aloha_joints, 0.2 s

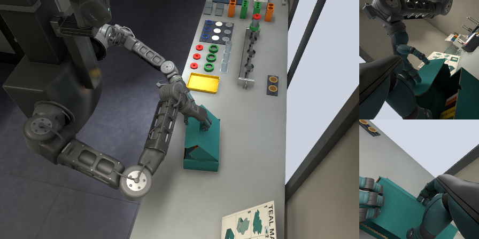R joints 71 18 -80 107 40 -94 78, 484 46 200, -7 -2 -100, 99 8 -7, 60, tips 14 10 124, 21 84 125, 4 85 125, -12 85 122. L joints -15 52 -13 125 112 -20 -86, 440 144 163, 56 -47 -68, -24 69 -68, 60, tips 15 -9 124, 21 -84 125, 4 -84 125, -13 -85 122. Torso joints 363. Base. Camera 556 -632 1178, -12 57 -81, 98 17 -2
[-0.258, 0.913, -0.233, 2.187, 1.948, -0.342, -1.496, 0.62, 0.015, -0.009, 0.124, 0.021, -0.084, 0.125, 0.004, -0.084, 0.125, -0.013, -0.085, 0.122, 1.233, 0.312, -1.395, 1.870, 0.706, -1.635, 1.361, 0.62, 0.014, 0.010, 0.124, 0.021, 0.084, 0.125, 0.004, 0.085, 0.125, -0.012, 0.085, 0.122, 0.363, 0.000, 0.000, 0.000]

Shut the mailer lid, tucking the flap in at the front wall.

[-0.259, 0.916, -0.228, 2.185, 1.951, -0.344, -1.491, 0.63, 0.015, -0.009, 0.124, 0.021, -0.084, 0.125, 0.004, -0.084, 0.126, -0.013, -0.081, 0.121, 1.217, 0.320, -1.409, 1.898, 0.687, -1.639, 1.380, 0.62, 0.015, 0.010, 0.124, 0.021, 0.084, 0.125, 0.004, 0.084, 0.125, -0.012, 0.084, 0.122, 0.363, 0.000, 0.000, 0.000]
